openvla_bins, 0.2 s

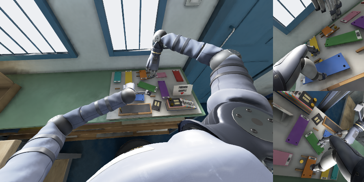R 114 -145 661, -6 20 98, -16 96 -21, 73, tips 15 2 125, 24 91 126, 6 91 126, -10 40 66, -21 39 60. L -27 15 650, 3 44 90, 8 89 -44, 72, tips 16 -4 124, 24 -91 126, 6 -91 125, -10 -40 66, -22 -39 60. Base. Head -23 55. Camera 597, 0 -58 -82

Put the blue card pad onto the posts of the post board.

129 127 128 129 127 126 194 128 128 128 128 128 128 128 128 128 128 128 128 128 128 128 156 134 126 130 134 125 193 128 128 128 128 128 128 128 128 128 128 128 128 128 128 128 128 128 128 128 128
